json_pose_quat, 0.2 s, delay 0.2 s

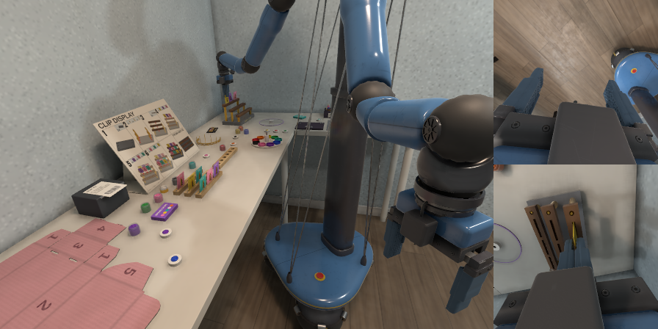R 199 -779 185, 0 0 -100, 73 -69 0, 5. L 307 677 146, 0 0 -100, 0 -100 0, 94. Base. Camera 626 856 473, -28 -86 -43, -94 34 -7
{"right": {"position": [0.199, -0.779, 0.185], "rotation": [0.001, -0.918, -0.397, 0.001], "gripper": 0.005}, "left": {"position": [0.307, 0.677, 0.146], "rotation": [0.000, -1.000, 0.000, 0.000], "gripper": 0.094}, "base": [0.000, 0.000, 0.000]}

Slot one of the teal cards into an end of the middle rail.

{"right": {"position": [0.200, -0.774, 0.206], "rotation": [0.001, -0.920, -0.392, 0.001], "gripper": 0.020}}
